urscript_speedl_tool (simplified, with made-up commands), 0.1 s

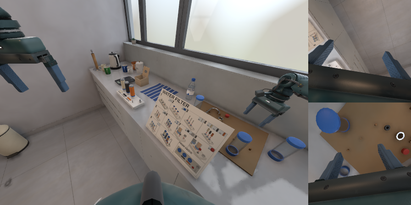R 519 394 372, -21 98 -4, -17 0 98, 78. L -321 147 260, 0 100 0, -100 0 -1, 110. Base. Camera 601, 0 62 79, 100 0 0

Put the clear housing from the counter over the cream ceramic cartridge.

right: speedl(in_tool([0.000, 0.000, 0.000, 0.00, 0.00, 0.00]), a=5)
right: rq_move(75)
left: speedl(in_tool([0.000, 0.000, 0.000, 0.00, 0.00, 0.00]), a=5)
left: rq_move(0)
set_base([-0.083, -0.053, -0.26])
